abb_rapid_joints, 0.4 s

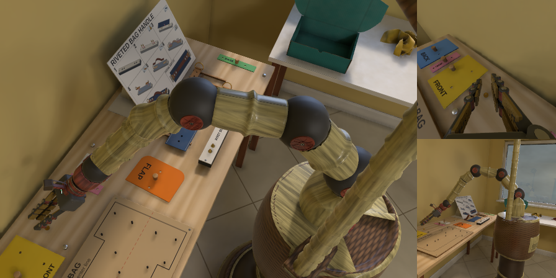R joints -39 45 30 71 116 24 41, 613 607 60, 27 69 -67, 93 -36 0, 24. Torso joints 266. Base. Camera -32 624 1172, 38 -45 -81, -69 -72 7
MoveAbsJ [-39.1,45.2,30.0,71.3,115.9,24.2,41.1], vmax, fine, tool0;
g_MoveTo 24.0;
Set_torso [265.7];
Set_base [0.0,0.0,0.0];

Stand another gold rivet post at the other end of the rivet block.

MoveAbsJ [-38.7,45.4,33.5,70.2,120.1,25.6,36.0], vmax, fine, tool0;
Set_base [0.1,0.0,0.0];
